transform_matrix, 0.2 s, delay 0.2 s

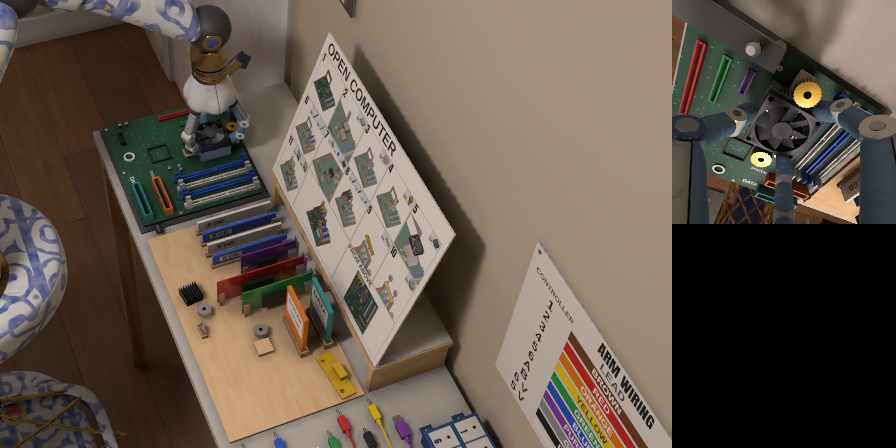R 540 196 62, 0 1 -100, 1 -100 -1, 58, tips 0 -35 146, 33 19 146, -33 19 146. Base. Camera 121 -1083 1516, 29 55 -78, 91 -40 6
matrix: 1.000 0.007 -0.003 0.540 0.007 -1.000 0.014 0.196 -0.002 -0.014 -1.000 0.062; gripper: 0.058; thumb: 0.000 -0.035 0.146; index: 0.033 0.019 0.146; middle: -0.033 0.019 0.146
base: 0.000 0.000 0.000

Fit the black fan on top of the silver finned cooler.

matrix: 1.000 0.007 -0.002 0.541 0.007 -1.000 0.016 0.195 -0.002 -0.016 -1.000 0.055; gripper: 0.042; thumb: 0.000 -0.012 0.136; index: -0.004 0.002 0.128; middle: 0.004 0.002 0.128
